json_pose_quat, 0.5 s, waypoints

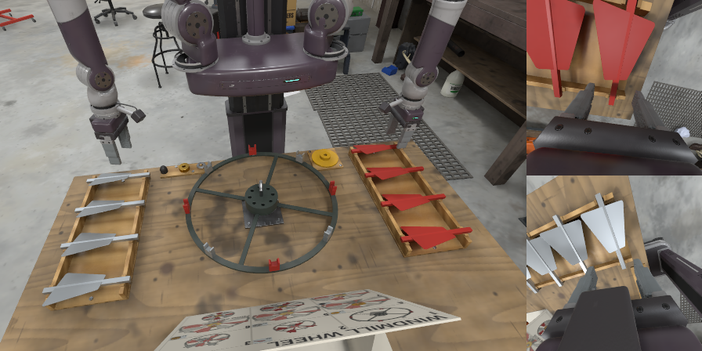R 196 -433 142, 6 -9 -99, -98 17 -8, 68. L 195 423 80, 0 0 -100, -100 1 0, 68. Base. Camera 876 -111 672, -70 9 -71, 15 99 -2
{"right": {"position": [0.196, -0.433, 0.142], "rotation": [0.005, 0.643, -0.764, 0.056], "gripper": 0.068}, "left": {"position": [0.195, 0.423, 0.080], "rotation": [0.001, -0.705, 0.709, 0.002], "gripper": 0.068}, "base": [0.000, 0.000, 0.000]}

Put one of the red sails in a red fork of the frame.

{"right": {"position": [0.199, -0.427, 0.083], "rotation": [0.000, 0.703, -0.711, -0.003]}}
